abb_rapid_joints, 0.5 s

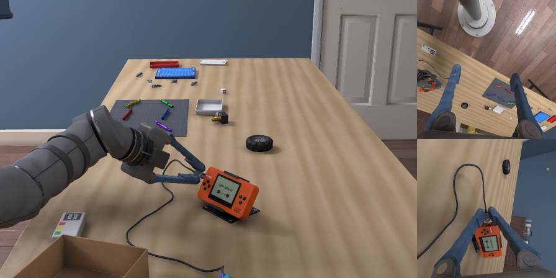R joints -6 45 -14 115 19 -53 150, 562 -377 54, 85 -5 -53, 53 -4 85, 10. L joints 113 28 -90 115 -103 111 -151, 394 51 358, 0 0 -100, 39 92 0, 124. Camera -152 -1161 506, 65 68 -34, 72 -70 -1
T_ROB_R: MoveAbsJ [-5.5,45.4,-14.0,114.9,18.5,-53.3,149.8], vmax, fine, tool0;
T_ROB_R: g_MoveTo 10.3;
T_ROB_L: MoveAbsJ [113.4,27.5,-90.2,115.0,-102.5,110.5,-151.0], vmax, fine, tool0;
T_ROB_L: g_MoveTo 124.0;

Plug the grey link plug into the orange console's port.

T_ROB_R: MoveAbsJ [-5.8,46.1,-13.6,114.7,19.0,-52.7,149.7], vmax, fine, tool0;
T_ROB_R: g_MoveTo 0.0;
